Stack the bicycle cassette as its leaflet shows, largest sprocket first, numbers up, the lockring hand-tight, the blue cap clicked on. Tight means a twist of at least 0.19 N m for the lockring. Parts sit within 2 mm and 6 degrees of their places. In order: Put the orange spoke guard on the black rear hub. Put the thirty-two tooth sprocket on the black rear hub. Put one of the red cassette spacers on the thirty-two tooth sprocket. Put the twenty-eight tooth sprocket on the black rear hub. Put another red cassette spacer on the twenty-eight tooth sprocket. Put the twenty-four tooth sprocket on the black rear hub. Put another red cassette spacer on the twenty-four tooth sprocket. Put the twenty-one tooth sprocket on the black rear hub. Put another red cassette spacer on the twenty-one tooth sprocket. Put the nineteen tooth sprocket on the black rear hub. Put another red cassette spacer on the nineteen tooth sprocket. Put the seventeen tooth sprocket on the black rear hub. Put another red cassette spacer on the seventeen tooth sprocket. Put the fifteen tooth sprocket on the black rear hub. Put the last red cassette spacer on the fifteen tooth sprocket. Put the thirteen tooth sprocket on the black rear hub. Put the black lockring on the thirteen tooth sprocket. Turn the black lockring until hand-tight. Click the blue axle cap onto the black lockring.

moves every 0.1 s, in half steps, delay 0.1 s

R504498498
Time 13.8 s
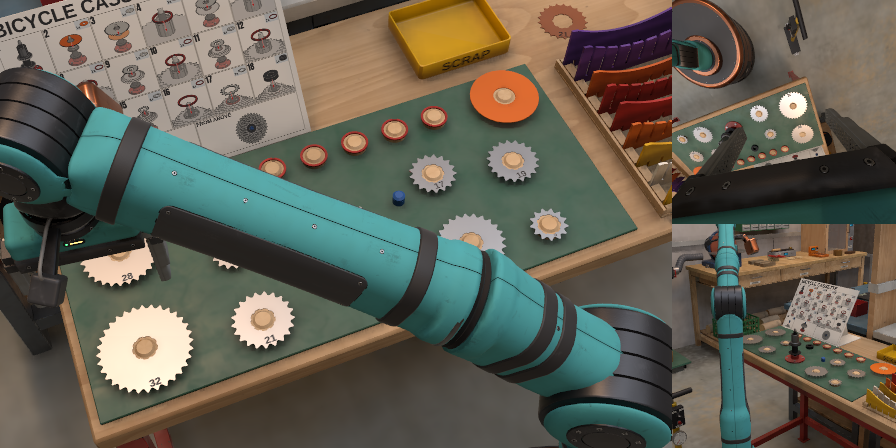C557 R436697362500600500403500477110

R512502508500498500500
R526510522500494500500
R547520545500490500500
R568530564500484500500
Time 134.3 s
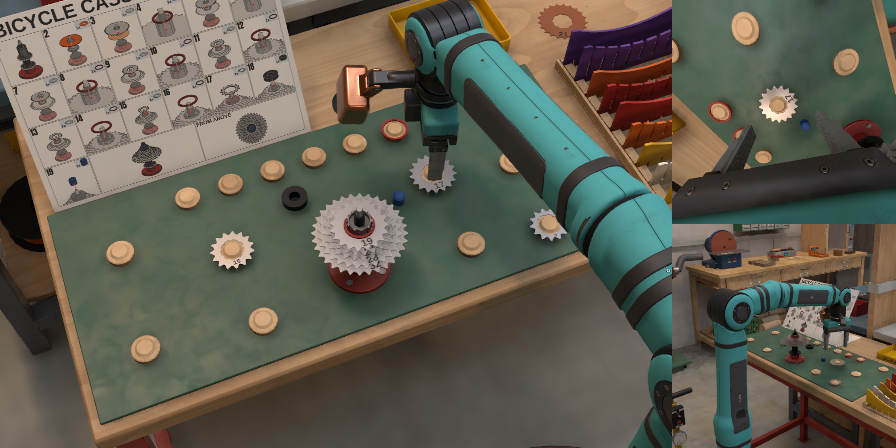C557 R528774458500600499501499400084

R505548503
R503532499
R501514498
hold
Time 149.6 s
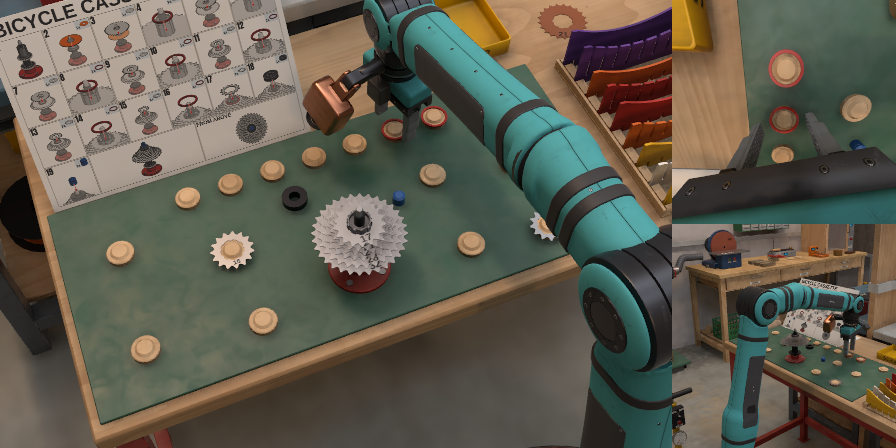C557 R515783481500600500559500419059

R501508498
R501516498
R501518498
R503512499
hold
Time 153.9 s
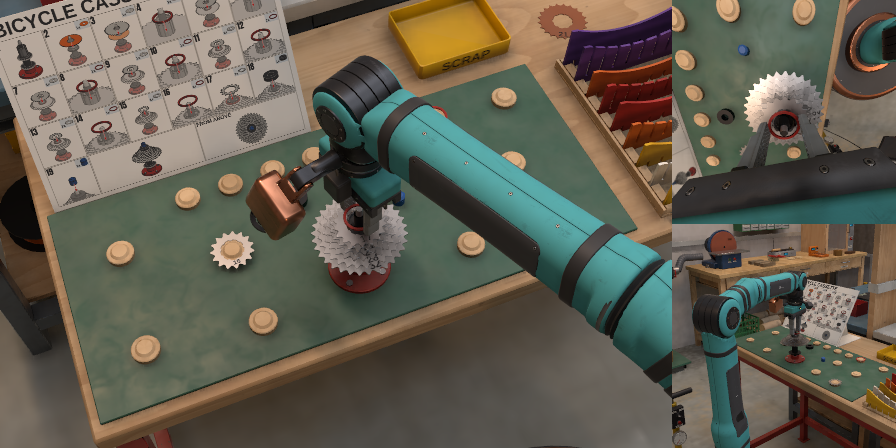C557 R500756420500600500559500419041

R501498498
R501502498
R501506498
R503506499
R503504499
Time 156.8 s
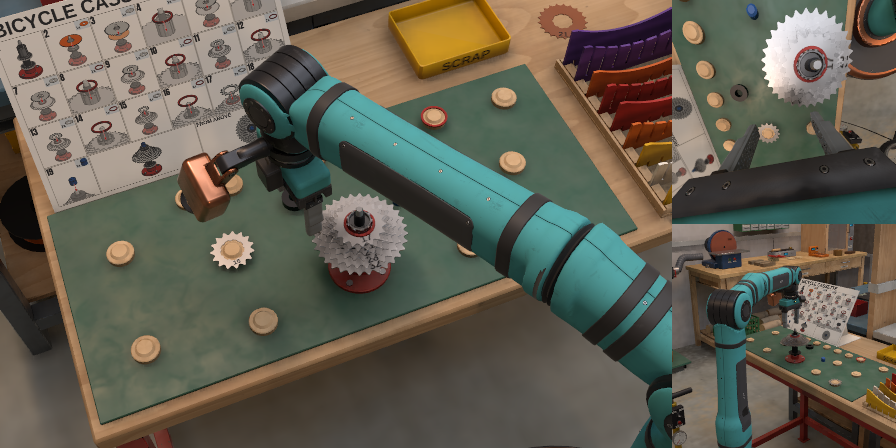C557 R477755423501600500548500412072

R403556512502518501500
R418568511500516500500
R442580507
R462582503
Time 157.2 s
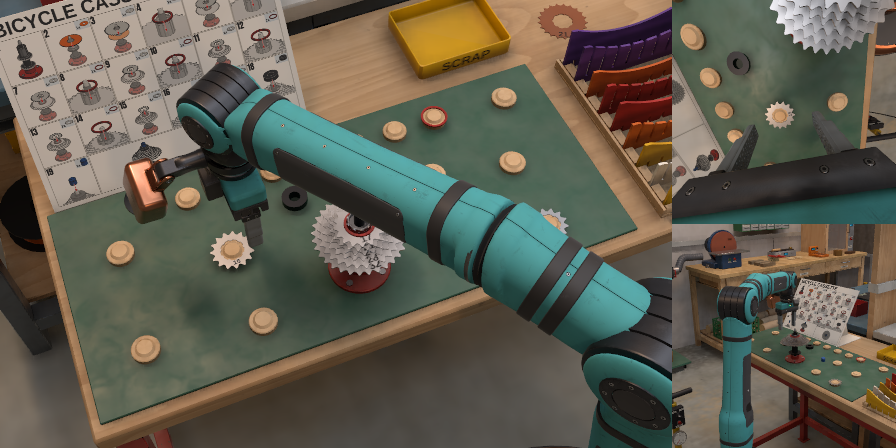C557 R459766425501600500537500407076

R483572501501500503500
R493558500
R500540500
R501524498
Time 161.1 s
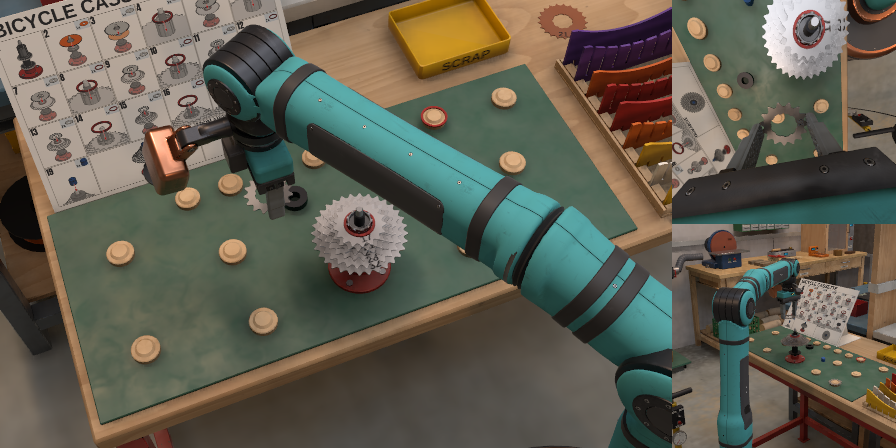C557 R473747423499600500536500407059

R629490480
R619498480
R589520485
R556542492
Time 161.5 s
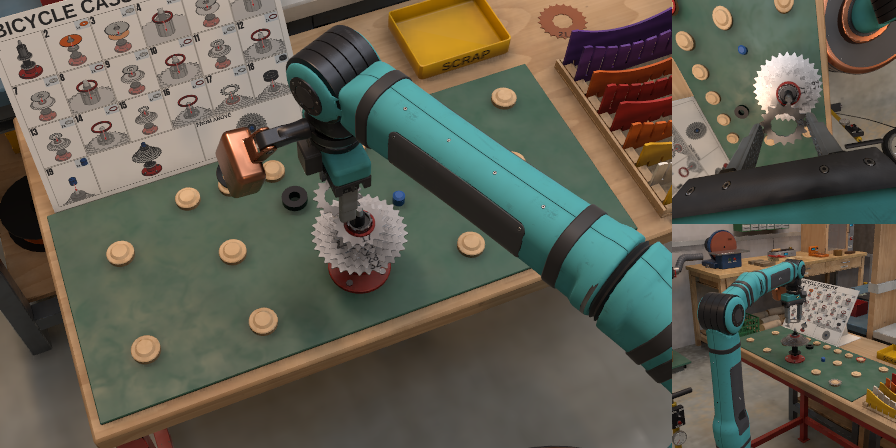C557 R495746420499600500536500407059

R524558497
R508558498
R502538497
R502516497
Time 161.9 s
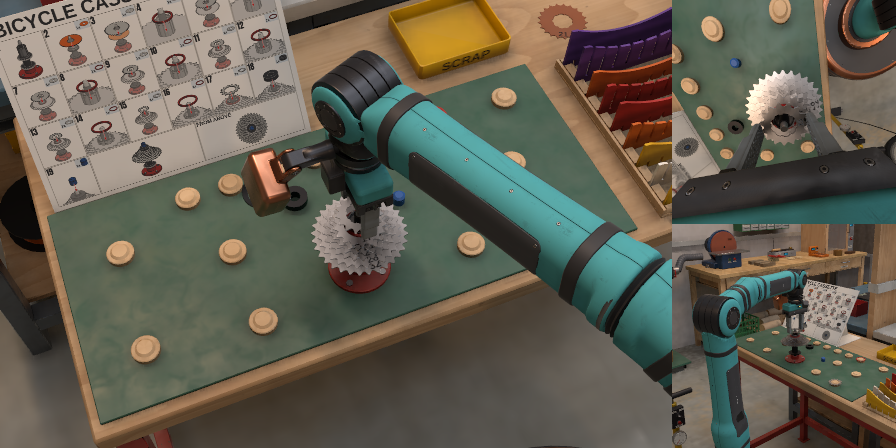C557 R500756420500600500536500407059

hold
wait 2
R501500498
R501504498
R503506499
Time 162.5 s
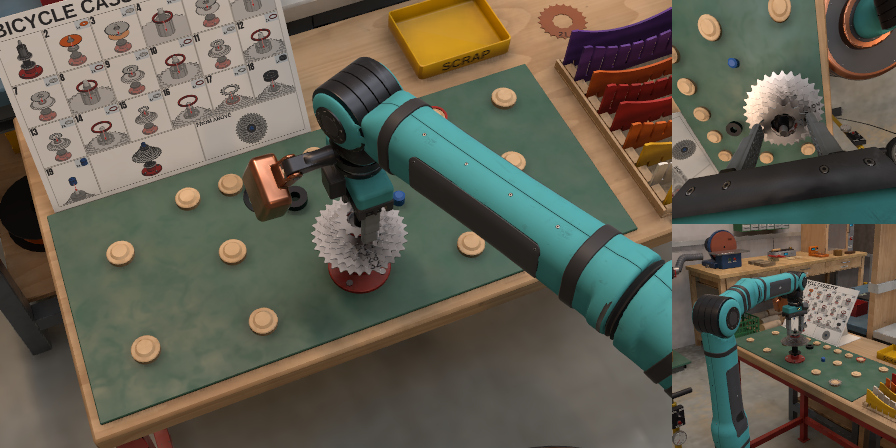C557 R500757420500600500536500407059

R503504499
R501502498
R501502498
R501502498
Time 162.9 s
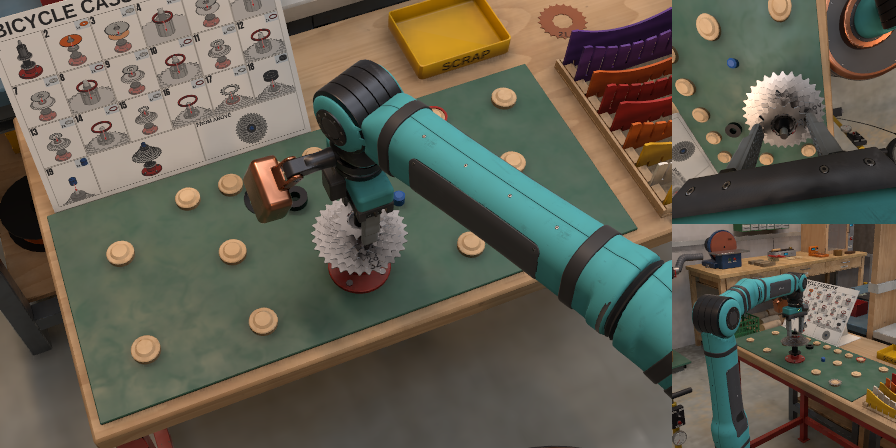C557 R500758420500600500536500407059

R501504498
R501504498
hold
hold
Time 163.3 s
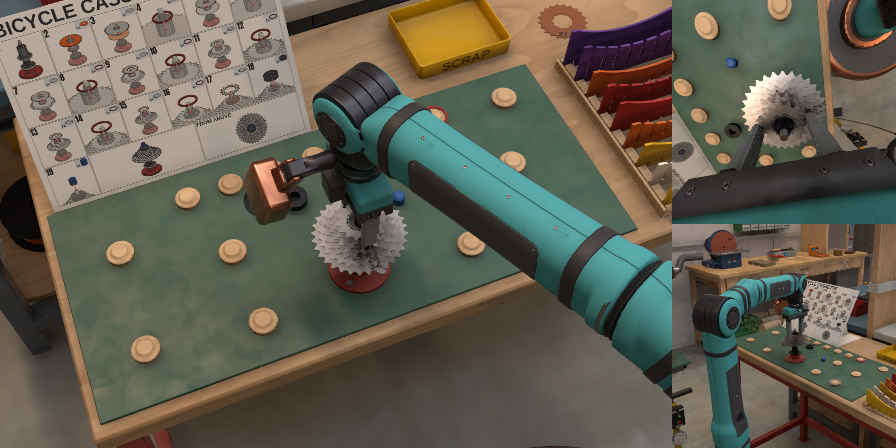C557 R500759420500600500536500407059

hold
R501498498500502500514
hold
hold
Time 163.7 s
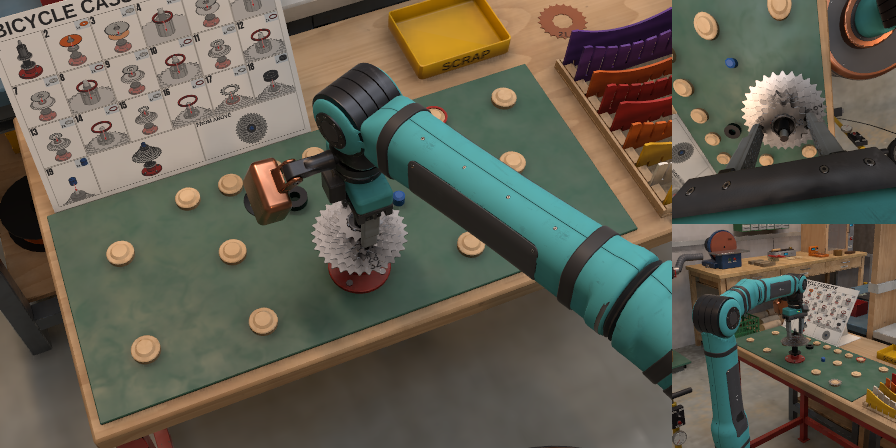C557 R500759420500600500535500406071

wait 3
R504478498
R505456503502500501503
R516442523502502501500
R527446549500504500494
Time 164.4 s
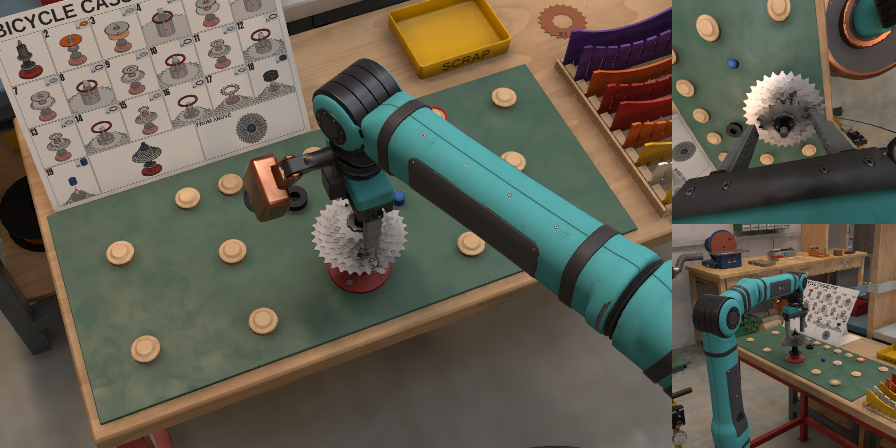C557 R500755420500600500535500406076

R540472577500508500500
R547500596500510500500
R553518605500512500500
R555524609501512498495
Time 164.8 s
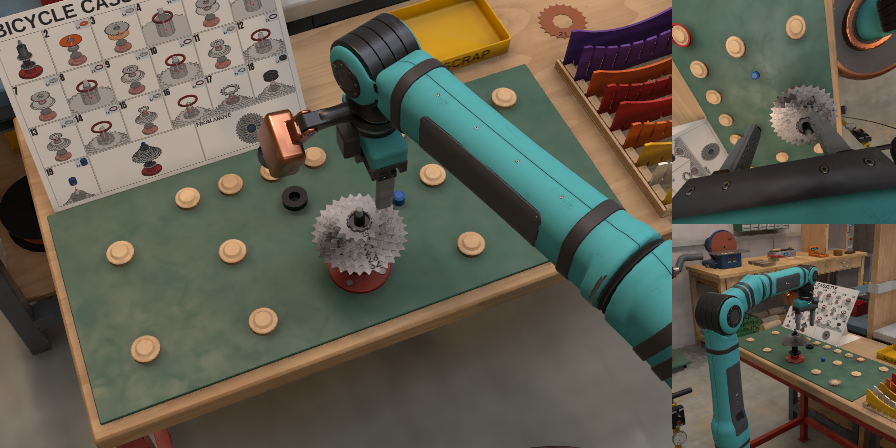C557 R506750432499600500531500405070

R555526609501514498500
R555526609501512498500
R556526607501512498500
R555524609503512499496
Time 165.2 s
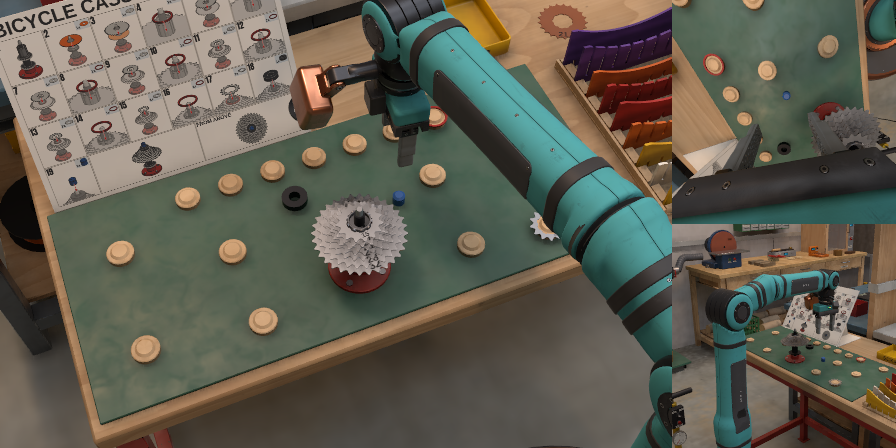C557 R515755452500600499524499403065

R555526609503512499500
R554528606503514499500
R552544599501514498500
R545558588501512498500
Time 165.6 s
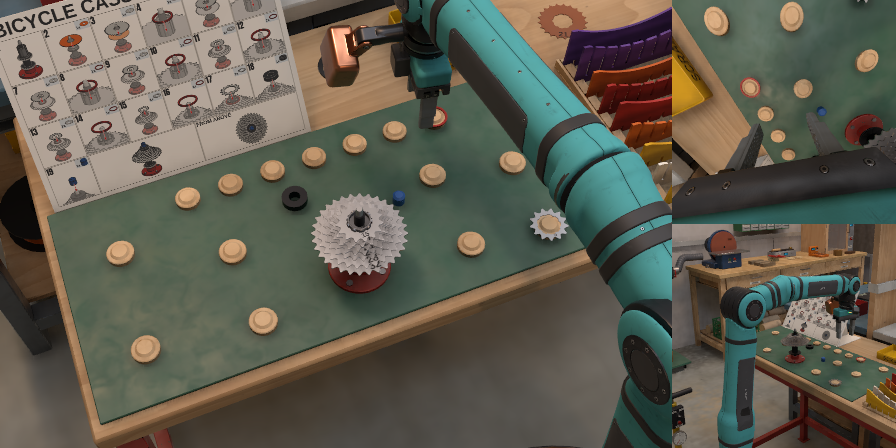C557 R524760472499600500516500401061

R535574567
R523582544500504500503
R513576523
R505562511503500499495
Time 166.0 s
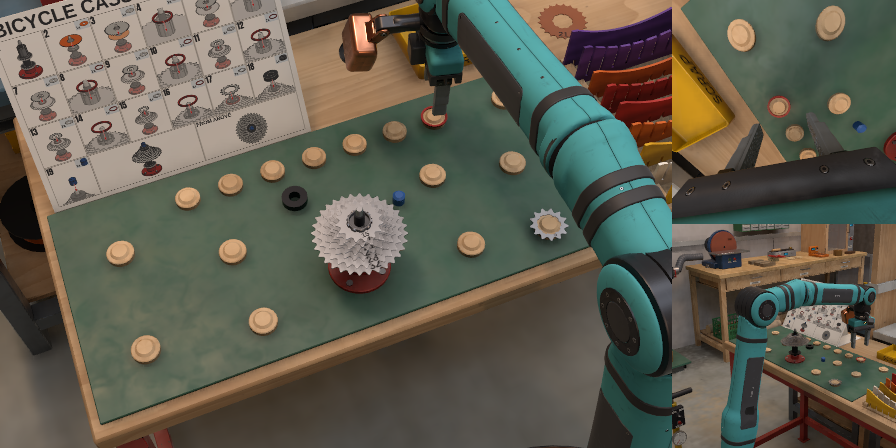C557 R531775486500600499510499401064

R502544501
R499528497
hold
R501504498
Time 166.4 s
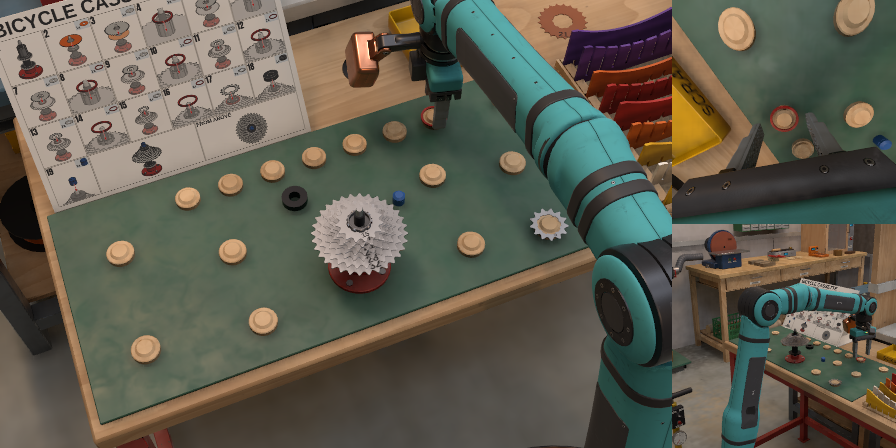C557 R532782487500600500510500401059

hold
hold
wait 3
R501508498
R501516498
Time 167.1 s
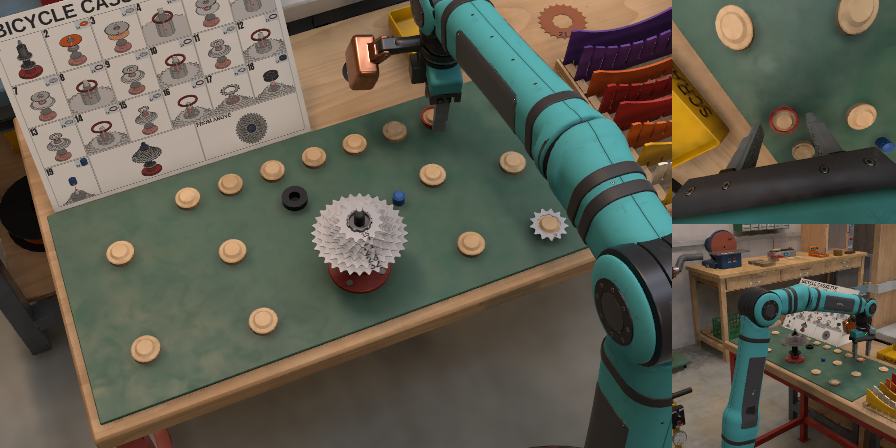C557 R532783487500600500510500401059

R501518498
R499512497
R499506497
hold
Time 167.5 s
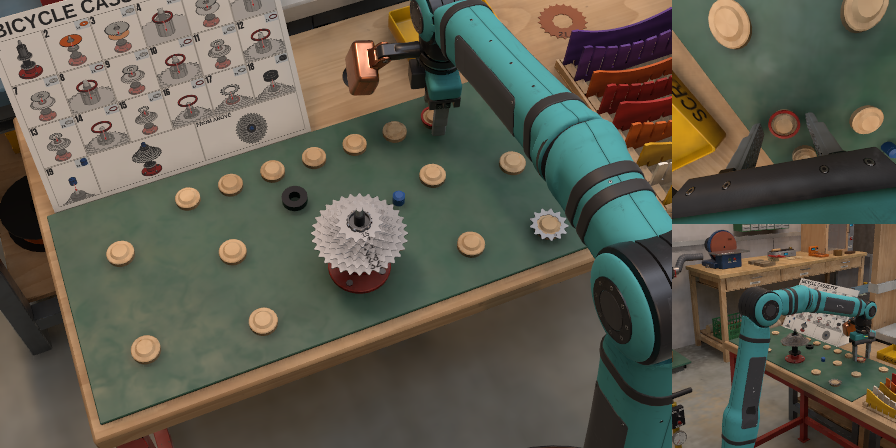C557 R532786487500600500510500401059

hold
R501498498499500502460
R501498498499500502460
R501498498500500500460
hold
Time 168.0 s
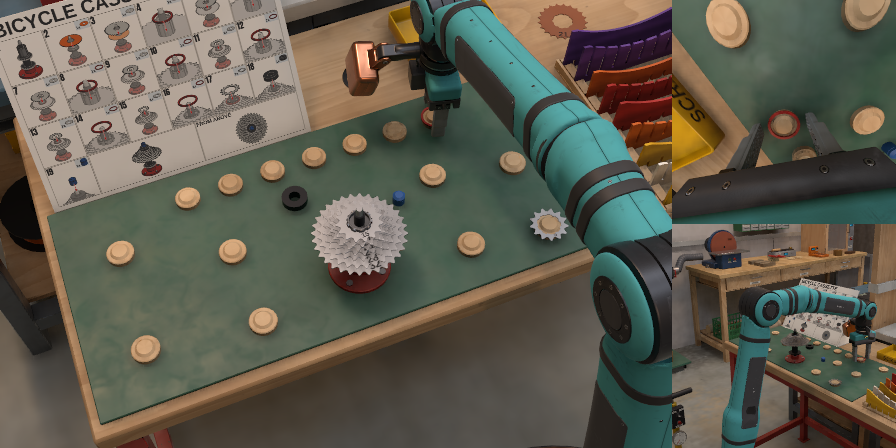C557 R532787487500600500510500401059

hold
R501496498500500500460
hold
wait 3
R501482498
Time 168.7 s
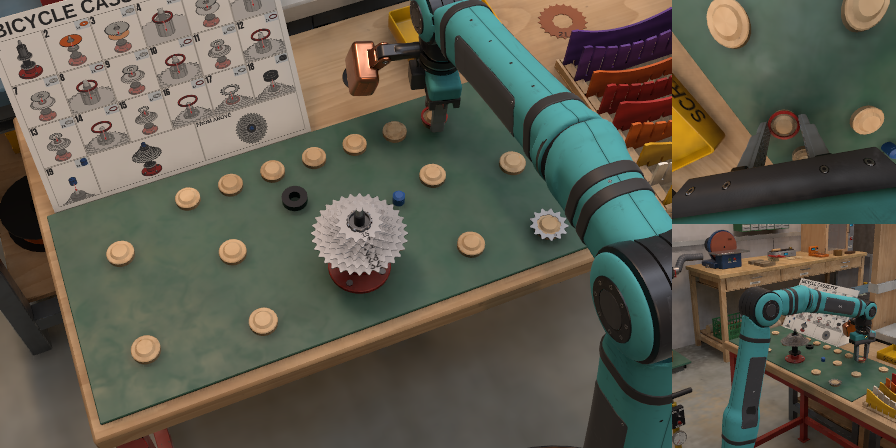C557 R532787487500600500510500401041

R501462498
R501432498
R499410497
R495392489
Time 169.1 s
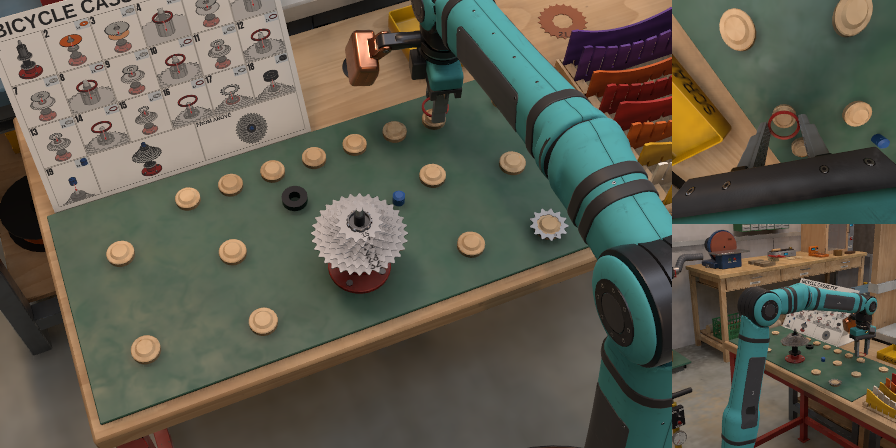C557 R532777487500600500510500401041

R490384479
R482386462
R474394445
R466412425
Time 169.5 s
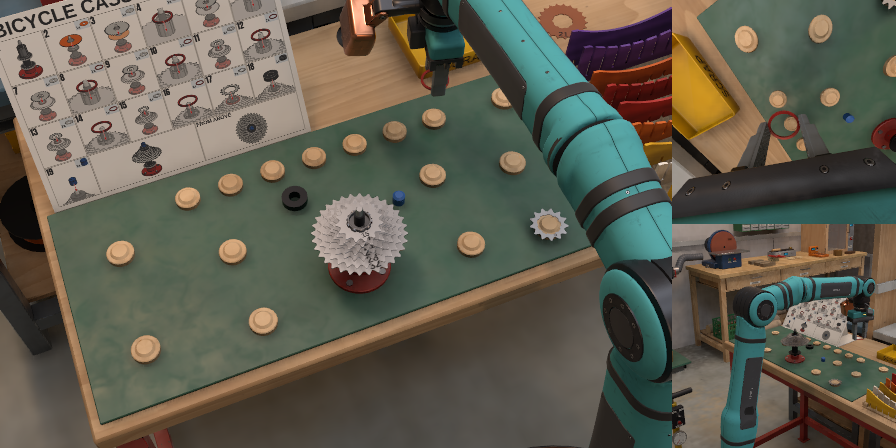C557 R529759483500600500510500401041

R459430410
R453452397
R449468392
R449484389
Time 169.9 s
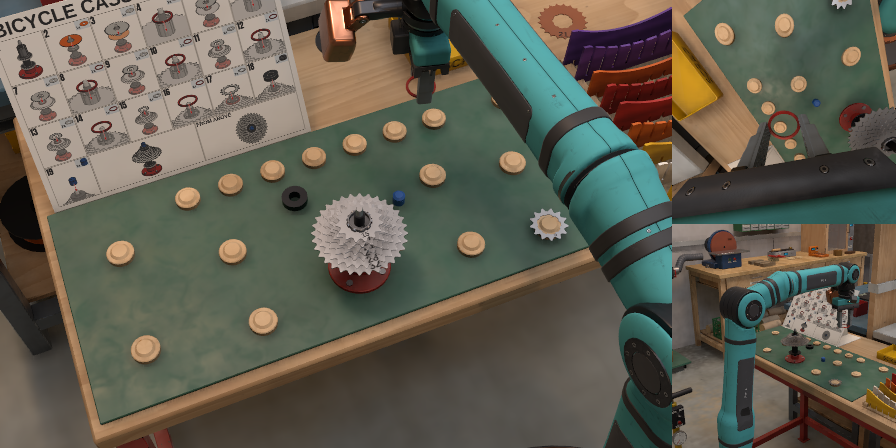C557 R521747464500600501510501401041

R447490388
R448494386
R448494386
R447494388
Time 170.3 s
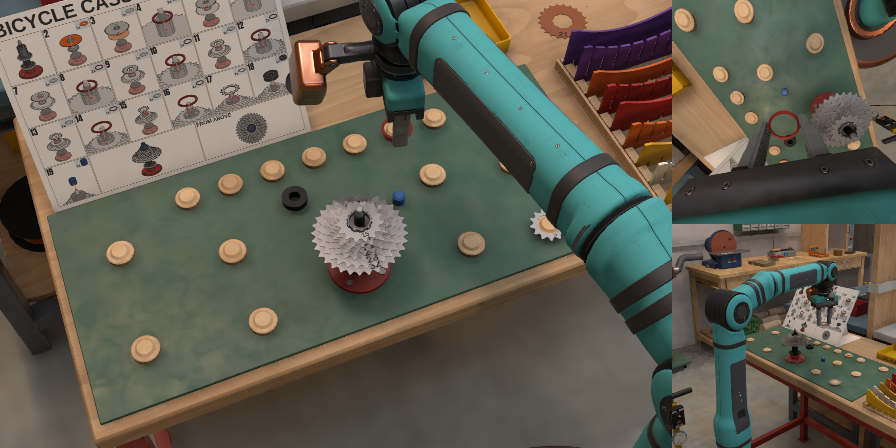C557 R511745444501600501510501401041

R447494388
R450498395
R457506406
R471526435
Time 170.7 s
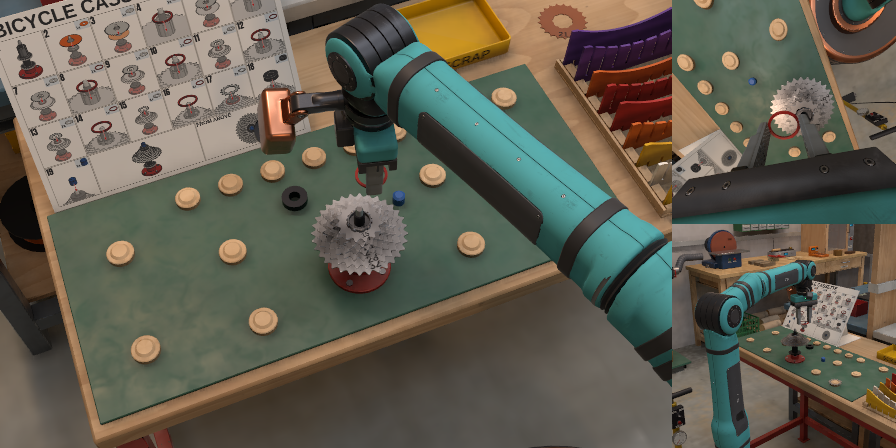C557 R502745424501600501510501401041

R484544463
R494556484
R499552494
R502534497
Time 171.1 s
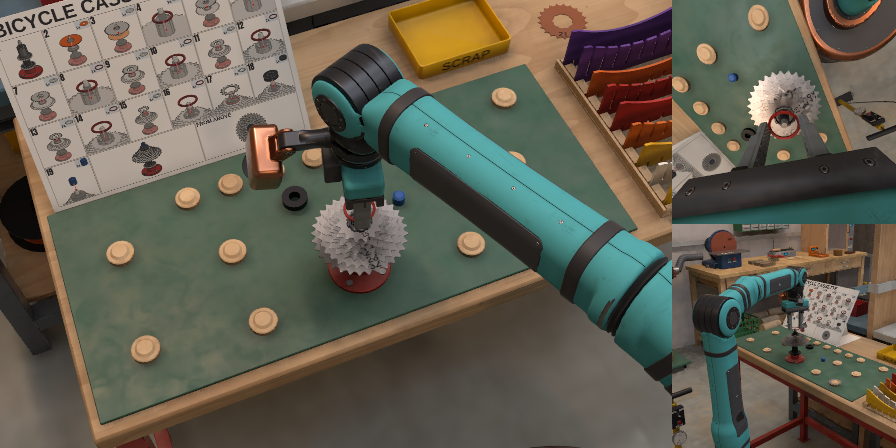C557 R500753420500600500510500401041

hold
hold
hold
R501498498
R501502498
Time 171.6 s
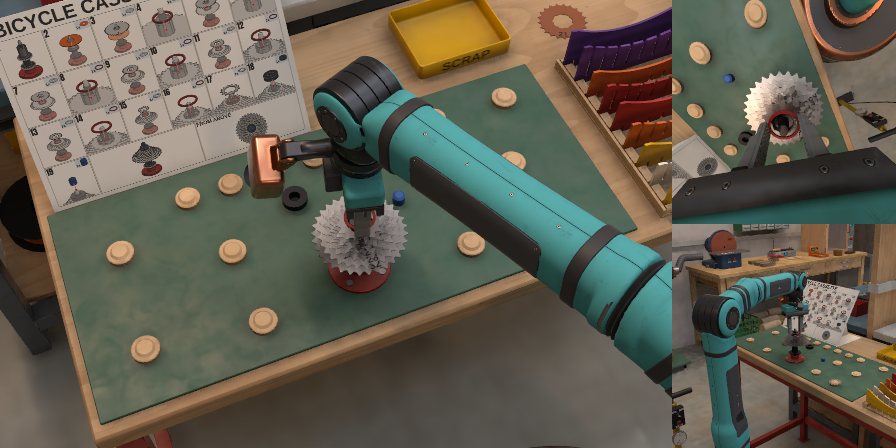C557 R500756420500600500510500401041

R501506498
R501506498
R501504498
R501504498
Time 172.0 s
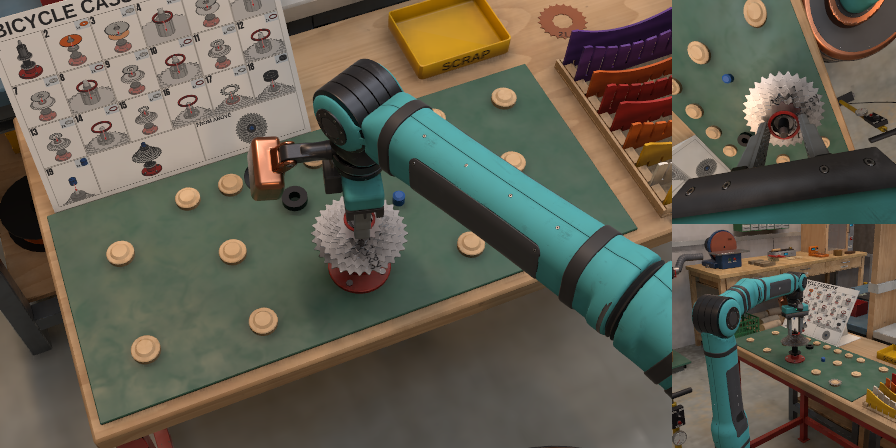C557 R500758420500600500510500401041

hold
R503502499
hold
hold
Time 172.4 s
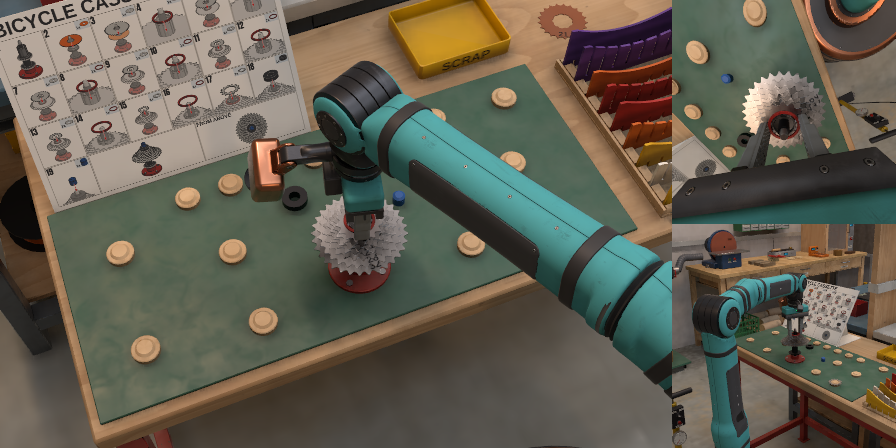C557 R500758420500600500510500401041

hold
R501498498500500500515
hold
hold
hold
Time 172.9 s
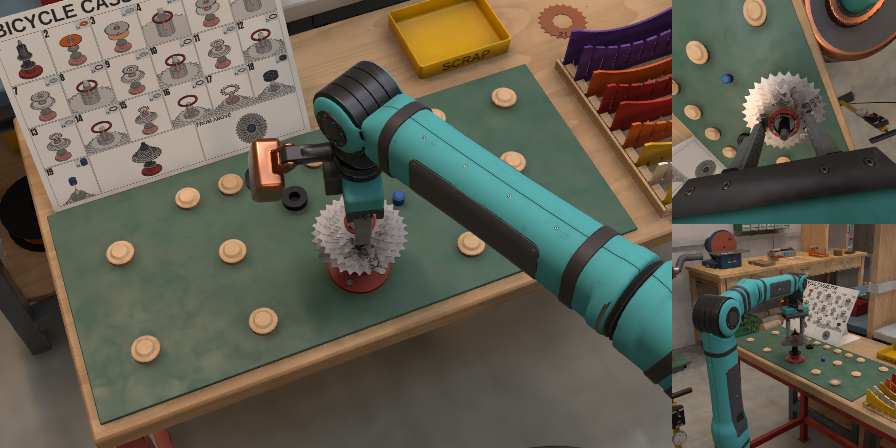C557 R500759420500600500510500401056

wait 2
R502472497
R508450498500500500505
R540446505502496501500
R575462514500492500500
R607488520500488500500
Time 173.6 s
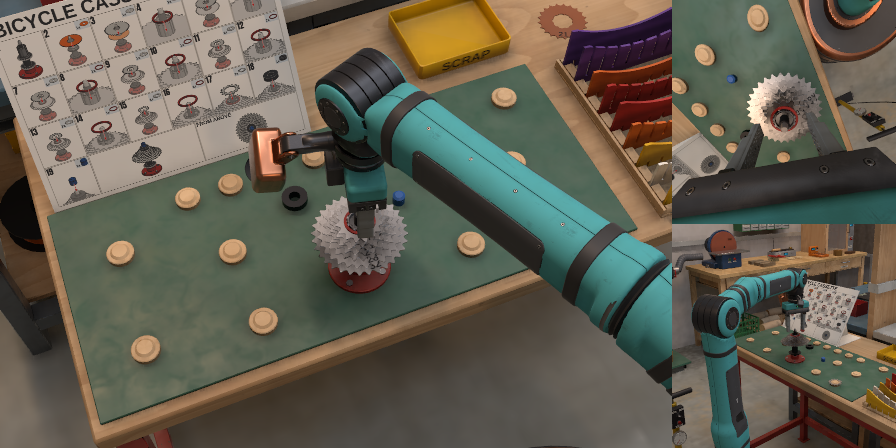C557 R504752421500600500512500401061

R621508523500488500500
R629524523500488500500
R630528522501488498503
R629530523501486498500
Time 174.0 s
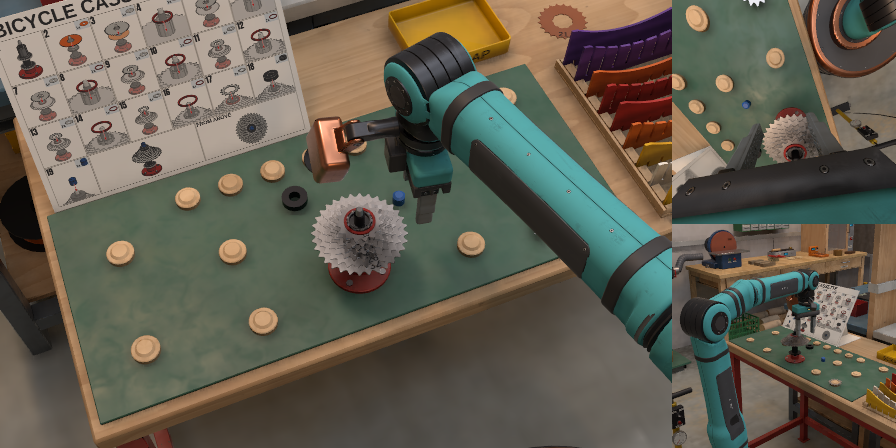C557 R525753425499600500519500402062

R630528524501486498500
R630528524501486498500
R629530523501486498504
R624540523501486498500
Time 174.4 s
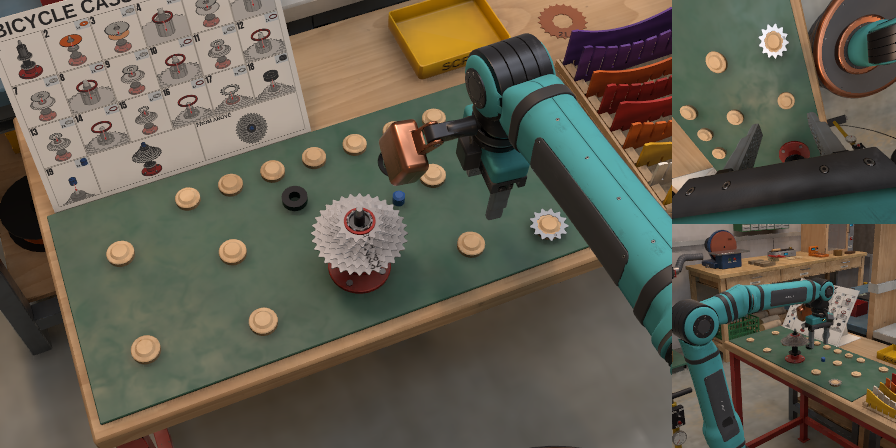C557 R545758429499600500527500404064

R615556522499486497500
R593574516501490496500
R564586512
R537584506
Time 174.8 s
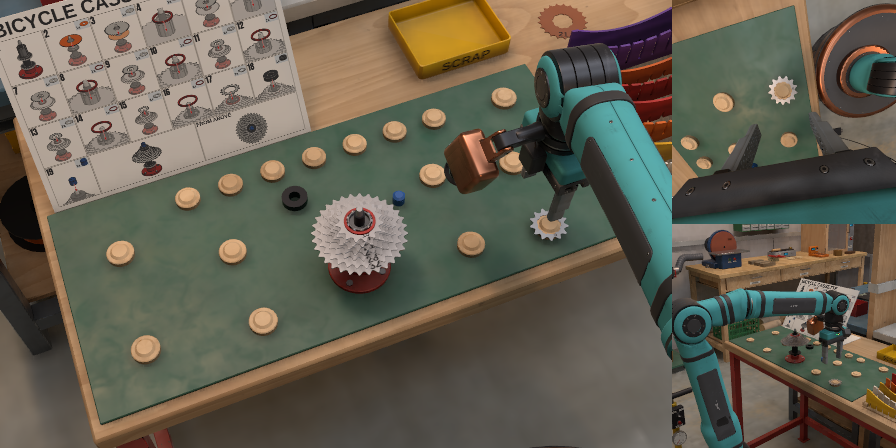C557 R566767434499600500535500406068

R518574502
R507552500
R502532497
R501514498
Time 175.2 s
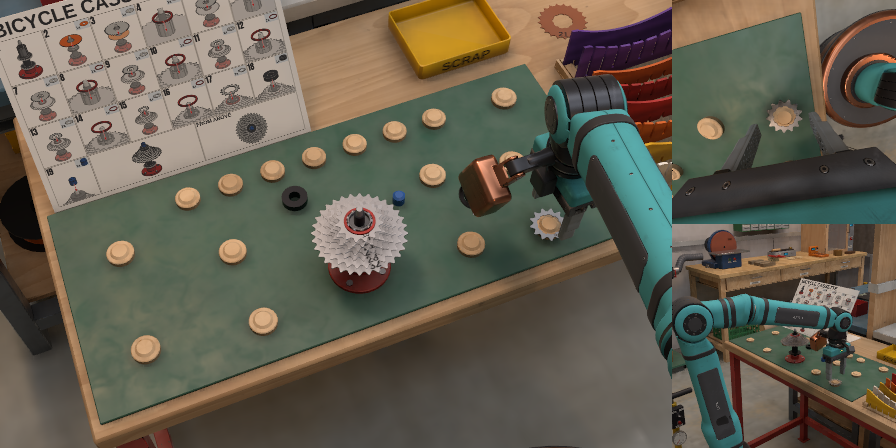C557 R571782435500600500535500406068

hold
hold
hold
R501508498
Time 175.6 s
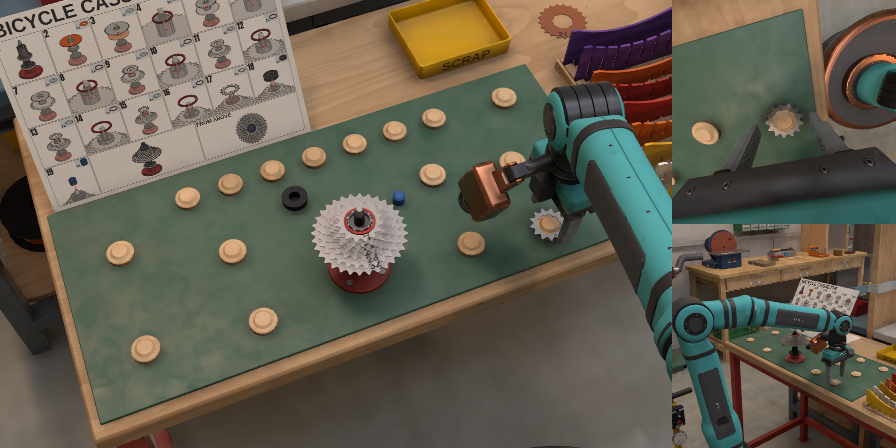C557 R571783435500600500535500406068

R501518498
R499520497
R499514497
R499506497
